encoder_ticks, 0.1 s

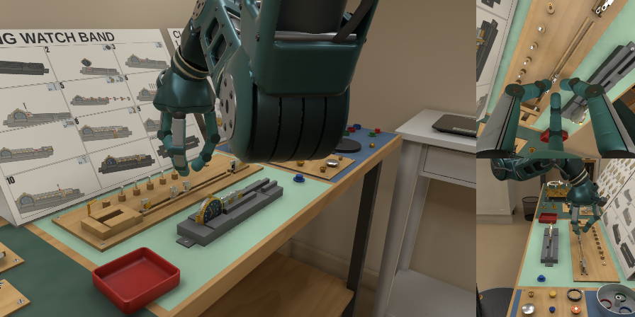R joints 60 13 99 25 -81 142, 328 -344 63, -1 0 -100, -94 34 1, 17, tips 0 -16 153, 14 8 153, -15 8 153. Torso joints 779. Base. Camera 88 206 295, 25 -90 -35, -96 -28 3
2736,2200,3170,2332,1127,3666,17,0,-16,153,14,8,153,-15,8,153,779,0,0,2048

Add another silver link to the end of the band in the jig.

2733,2197,3165,2328,1142,3670,17,0,-16,152,15,9,153,-15,9,152,779,0,0,2048
